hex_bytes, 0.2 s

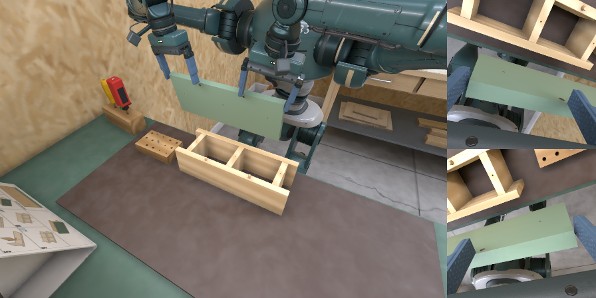R -131 284 600, 17 98 -3, -78 16 61, 110. L 97 287 477, -13 98 12, -93 -16 34, 110. Base. Camera 1429, -1 70 72, 100 2 0

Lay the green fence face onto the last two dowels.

7D88068047F47F97FA0007DC7FA80580B7F47FA000800800800
